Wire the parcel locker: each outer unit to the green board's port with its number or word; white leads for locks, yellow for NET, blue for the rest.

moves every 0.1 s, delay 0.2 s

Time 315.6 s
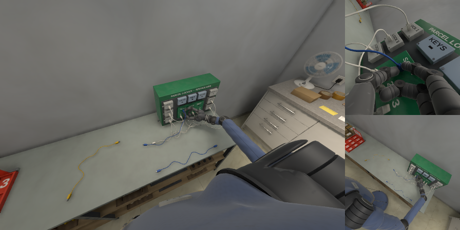C546 R534687437407490535527417549000t500481673i515506673m485475619e632658299 E476547

Rt500487498i500510505
Rt500498497i500499500
Rt500503498i500494498
Rt500505499i500492497
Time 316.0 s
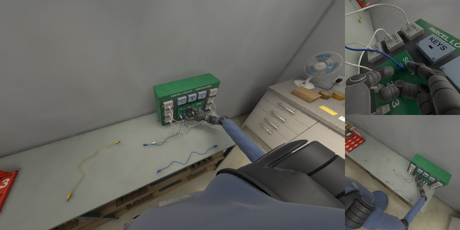C547 R534687437407490535527417549008t500466671i515520680m485475619e632659299 E476547

Rt500504500
Ri500498500
hold
hold
hold
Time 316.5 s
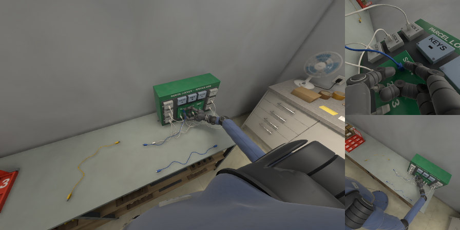C547 R534687437407490535527417549000t500471670i515513678m485475619e632659299 E476547

hold
R500498498
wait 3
R503498494
R508498488
R516497480
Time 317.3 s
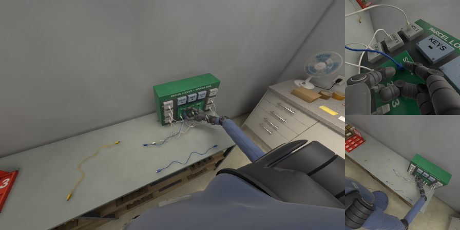C547 R535687436407490535527417549000t500471670i515513678m485475619e633658298 E476547

R522495473
R526491466
R527486461
R524480458
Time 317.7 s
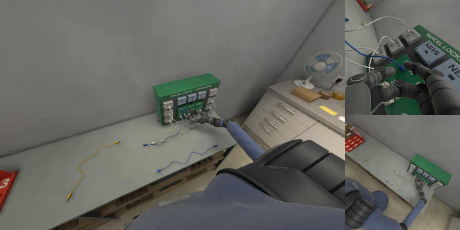C547 R542685428407491535527417549000t500471670i515513678m485475619e638657291 E476547

R518476458501499500500
R508475459503497500500
R500477461505495499500
R492482465508494498500
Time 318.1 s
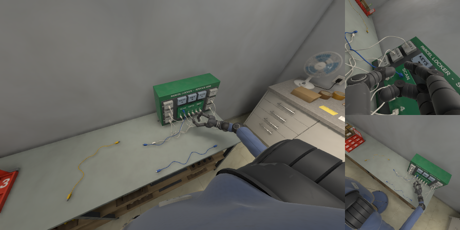C546 R551677412407491535526417549000t500471670i515513678m485475619e647654274 E476547

R487487468511492497500
R484490470513490496500
R482492472515489495500
R482495474515489495500
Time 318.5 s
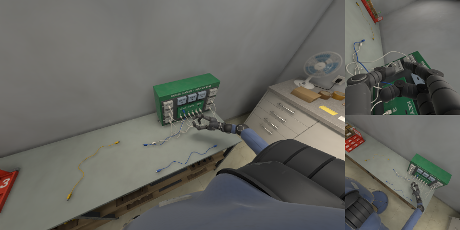C546 R548671397404492525518410540000t500471670i515513678m485475619e654648267 E476547

R481496474515489494500
R480496474515489494500
R480496474515488494500
R480497475514488494500
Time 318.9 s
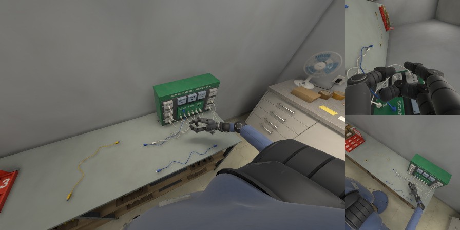C546 R539669384400497507504402519000t500471670i515513678m485475619e663637275 E476547

R479497476514489494500
R479497475515489495500
R479498475515489495500
R479498475515489494500
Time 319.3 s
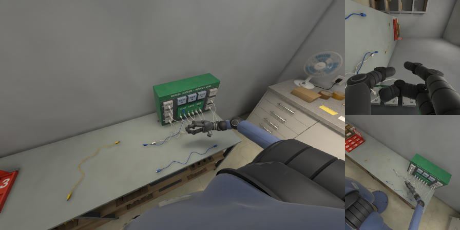C546 R530669374401505491495400497000t500471670i515513678m485475619e668628285 E476547

R478498475514489494500
R478498476514489494500
R478498476515490494500
R478499475515490494500
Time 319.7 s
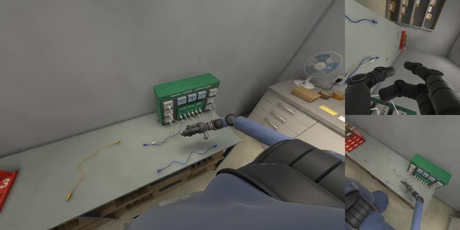C546 R521669363404516477490404475000t500471670i515513678m485475619e669621296 E476547

R478499475515489494500
R478499476515489494500
R478500476515489494500
R478502475514489494500
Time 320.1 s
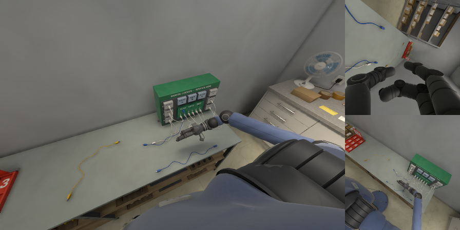C546 R514670355409528469488411456000t500471670i515512678m485475619e668618302 E476547

R478502475514489494500
R478503475515490494500e486509516
R478505475515490494500
R478507475514489494500
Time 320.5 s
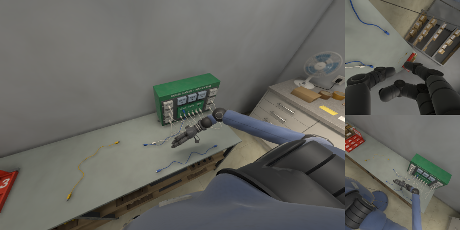C546 R505671344417542463490424436000t500471670i515512678m485475619e664618311 E476547

R479508477514489494500
R479510477515490494500
R480513477515490494500
R481516478514490494500
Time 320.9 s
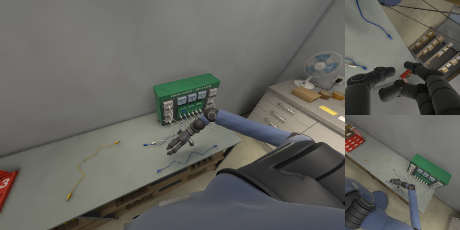C547 R495676333428558462496442419000t500471670i515512678m485475619e654627319 E476547

R482520479513490494500
R483526480512491495500
R484533482510493496500
R487541485506496497500
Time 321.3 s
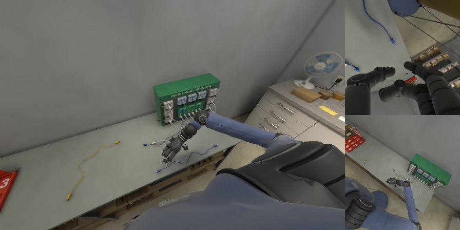C546 R488686325438570465505459409000t500471670i515512678m485475619e643636324 E476547

R491545488503498498500
R494543492502499499500
R497537495
R498527497
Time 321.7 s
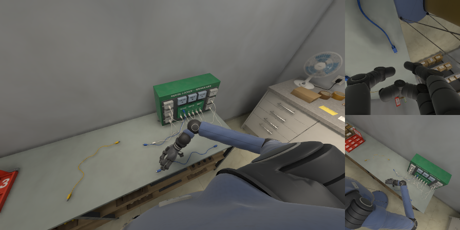C546 R485702321441574466508464407000t500471670i515512678m485475619e638643321 E476547

R499517498
R500508499
hold
hold
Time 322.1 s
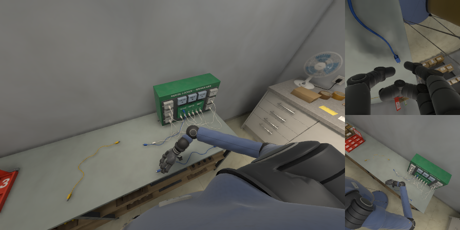C546 R484713320442574466508464407000t500471670i515512678m485475619e636647316 E476547

hold
R496502497
R494507496500501500500
R492512495e495509491
R492514495500501500500
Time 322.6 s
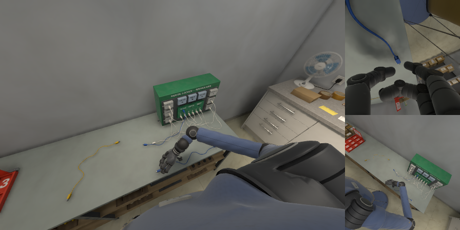C546 R483715319441574467507464407000t500471670i515512678m485475619e635648315 E476547

R495514496
R498512498
R500509499
R500505499
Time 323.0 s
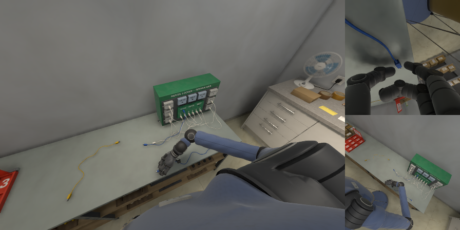C546 R481721319441574467507464407000t500471670i515512678m485475619e633652312 E476547

hold
hold
hold
Rt500508500i500485492
hold
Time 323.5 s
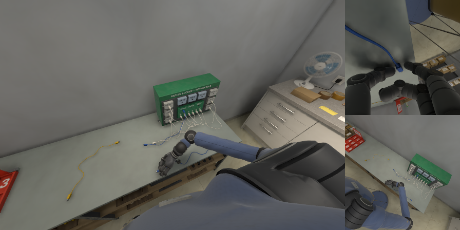C546 R481722319441574467507464407000t500471670i515512678m485475619e633652312 E476547

Ri500487492
Rt500506497i500488492
Rt500507495i500485490
hold
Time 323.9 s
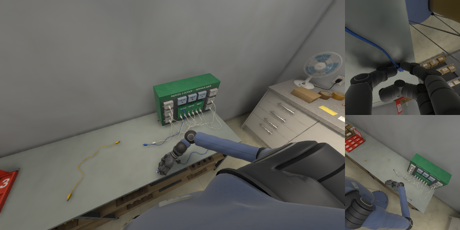C546 R481722319441574467507464407000t500476670i515503673m485475619e633652312 E476547

Rt500509495
Rt500511495i500486492
Rt500514494
hold
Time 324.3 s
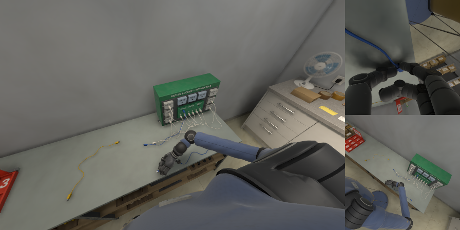C546 R481722319441574467507464407000t500477668i515502672m485475619e633652312 E476547

hold
hold
R499500499
hold
hold
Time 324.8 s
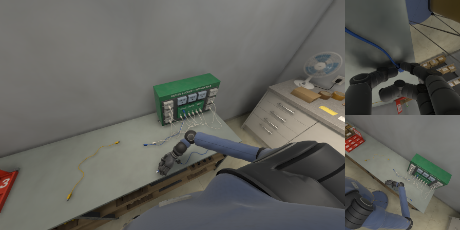C546 R481722319441574467507464407000t500478668i515504672m485475619e633652312 E476547

hold
R498493499
R497485499
R494474499
R491464498
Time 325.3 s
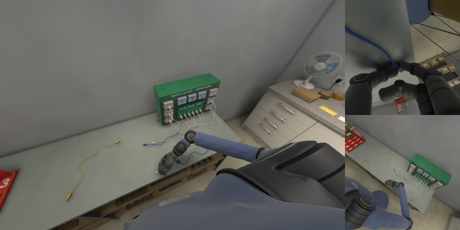C546 R480721319441574467507464407000t500478668i515504672m485475619e633652313 E476547

R488453498
R486447498
R484444498500500500500
R483444497
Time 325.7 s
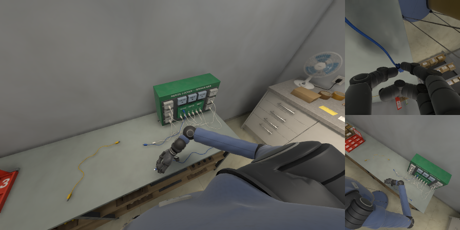C546 R477708318441574468506464407000t500478668i515504672m485475619e631650318 E476547

R483444497500500501500
R482445498499500502500
R481446498498500504500e489481533
R481446498498501506500e494479529
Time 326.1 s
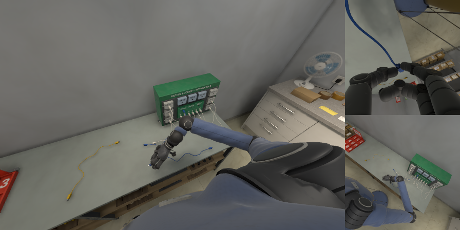C546 R471684318441574469506465406000t500478668i515504672m485475619e624648330 E476547

R481446497497502509500e498487516
R480447497496502511500
R479448497496502512500
R477448498495502512500
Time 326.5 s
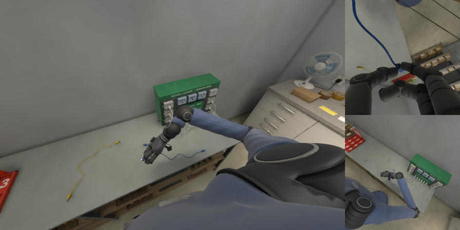C547 R463662317434568468506463407000t500478668i515504672m485475619e619642341 E476547

R476449498494502512500
R475449498493502512500
R474449498493502513500
R474450498492501513500
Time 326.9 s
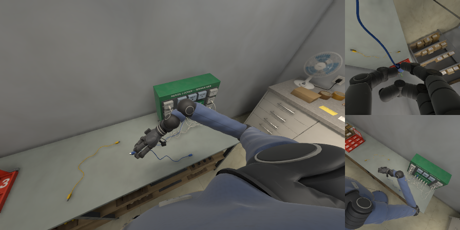C547 R453637317422553466510458410000t500478668i515504672m485475619e613642345 E476547

R473451498491500513500
R473451498489500512500
R473451499489500512500
R473451500489499512500
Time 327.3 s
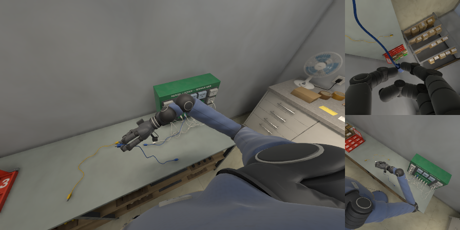C547 R442616316414534462518449416000t500478668i515504672m485475619e603646347 E476547

R475452503488499512500e472515496
R480454509488500510500e476513496
R491463515489501508500
R501475522490502505500
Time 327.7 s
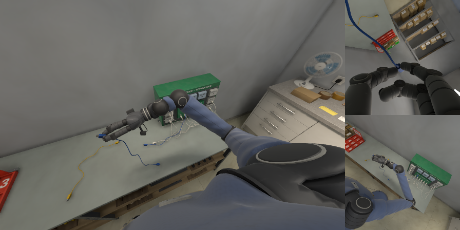C547 R431595317411514456527439425000t500478668i515504672m485475619e590650347 E476547

R514493526491504502500
R525508529491505498500
R532522529490506495500
R534529527489505494500
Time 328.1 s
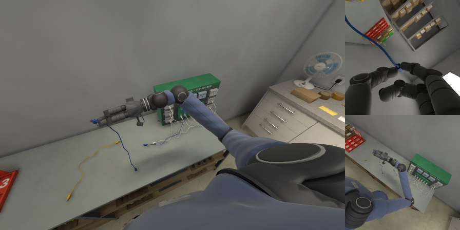C547 R434587327409504459527431433000t500478668i515504672m485475619e598651344 E476547

R534534524488505494500
R534535523488505493500
R534535523488505493500
R535534523488506493500e543492470
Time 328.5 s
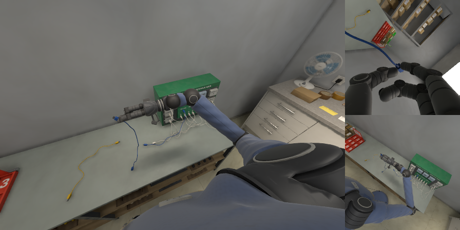C547 R446598338407505464518420443000t500478668i515504672m485475619e613650336 E476547

R536534523487506494500e541492469
R536533523487506494500e540489471
R537532524487506495500
R538531523487506495500
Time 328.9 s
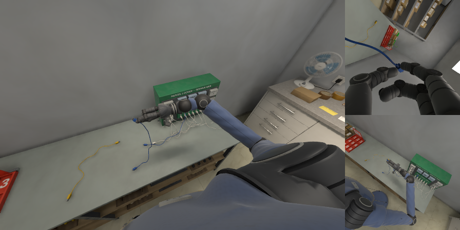C547 R464615351405508471504408460000t500478668i515504672m485475619e635645321 E476547

R539530523487507495500
R540528524487507496500
R540527524487507497500
R541526524487508497500
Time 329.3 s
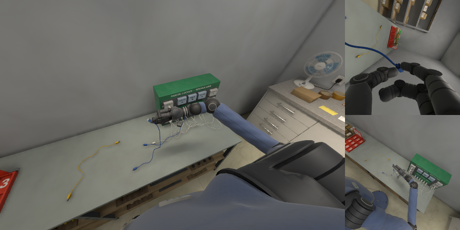C547 R478627360403510478495403476000t500478668i515504672m485475619e646641312 E476547

R542525524488508498500
R542523524488508499500
R542523524488509500500
R543522524488509500500e512497473
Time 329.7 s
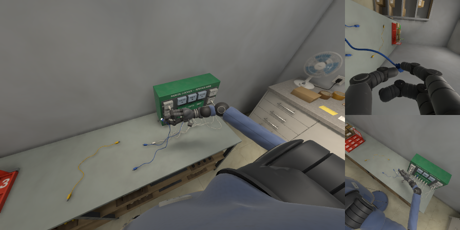C546 R498640373401510487490401498000t500478668i515504672m485475619e658635299 E476547

R544521524488509501500
R545519524488509502500
R545519525489510502500
R544518525490510503500
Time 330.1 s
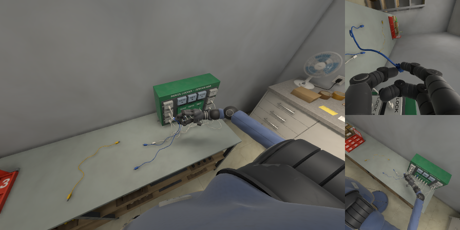C546 R517649384400508499492402517000t500478668i515504672m485475619e663634288 E476547

R544518525490510505500
R544519525489511506500
R543519526489511506500
R541520527490511507500
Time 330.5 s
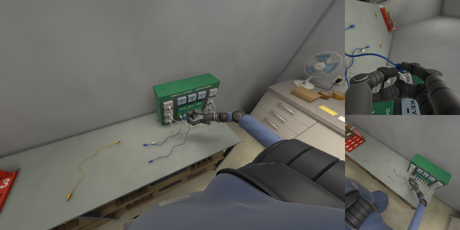C546 R534656394401504510499405531000t500478668i515504672m485475619e663635282 E476547

R539522529490510508500
R535525530491510508500
R528526534493508507500
R520528536494507505500
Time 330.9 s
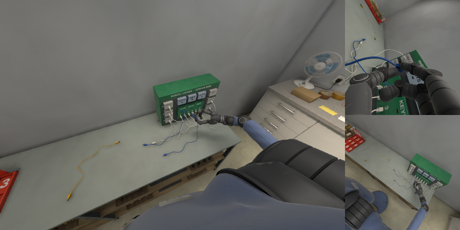C546 R554667408403496526516413546000t500478668i515504672m485475619e658643276 E476547

R508528539496504503500
R498528539
R491523538500502500500
R488517533
